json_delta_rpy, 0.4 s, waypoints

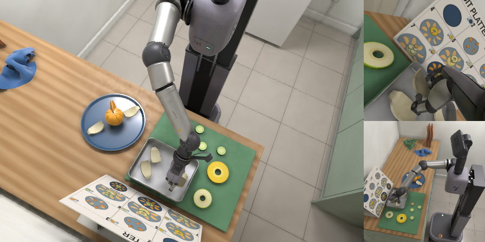R 591 133 60, 0 0 -100, 100 -3 0, 22, tips 14 15 90, 14 63 91, 5 36 58, -8 34 51. Base. Camera 800 160 1016, -42 -11 -90, -44 89 10

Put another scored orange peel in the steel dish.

{"arm": {"position": {"x": -0.2, "y": -0.5, "z": -30.6}, "grip": 0.09, "thumb": {"thumb_x": -0.4, "thumb_y": 3.0, "thumb_z": -0.5}, "index": {"index_x": 0.5, "index_y": -3.9, "index_z": -1.0}, "middle": {"middle_x": 0.0, "middle_y": 0.0, "middle_z": 0.6}, "ring": {"ring_x": 0.0, "ring_y": 0.0, "ring_z": 0.6}}, "base": {"forward": 0.1, "left": 0.0, "turn_left": 0.0}}
